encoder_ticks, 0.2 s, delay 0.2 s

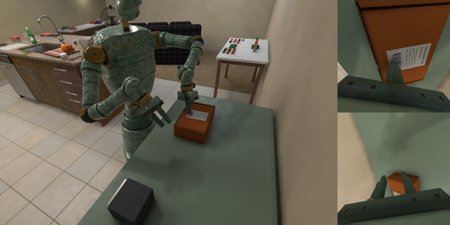R joints 46 36 -26 114 72 -103 -37, 582 -220 169, 63 20 -75, -71 -24 -67, 40. L joints 102 14 -109 87 99 -69 6, 556 3 89, 27 -16 -95, 96 1 27, 0. Torso joints 291. Base. Camera 982 -595 638, -56 57 -60, 74 68 -5
2569,2454,1751,3344,2864,871,1622,40,3208,2202,806,3034,3170,1265,2118,0,291,0,0,2048

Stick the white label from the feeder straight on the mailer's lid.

2569,2453,1750,3344,2863,871,1623,40,3227,2209,814,3046,3193,1249,2119,0,290,0,0,2048
